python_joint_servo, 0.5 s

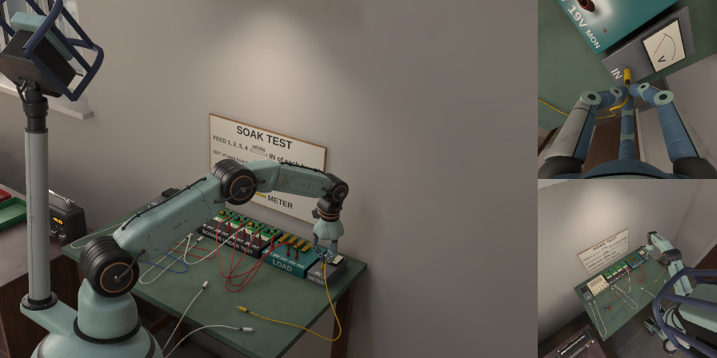R joints 23 54 51 3 67 36, 598 -265 101, 0 0 -100, 50 -87 1, 2, tips 0 -8 146, 10 5 147, -7 4 146. Torso joints 262. Base. Camera -752 -960 1131, 74 51 -45, 58 -81 3
arm.servo_j([0.406, 0.936, 0.895, 0.061, 1.169, 0.620])
arm.gripper.move(0.002)
arm.move_thumb(0.000, -0.008, 0.146)
arm.move_index(0.010, 0.005, 0.147)
arm.move_middle(-0.007, 0.004, 0.146)
torso.move(0.262)
base.move(0.000, 0.000, 0.000)

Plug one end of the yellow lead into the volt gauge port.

arm.servo_j([0.394, 0.955, 0.888, 0.059, 1.158, 0.632])
arm.gripper.move(0.000)
arm.move_thumb(0.000, -0.006, 0.146)
arm.move_index(0.006, 0.004, 0.146)
arm.move_middle(-0.005, 0.003, 0.145)
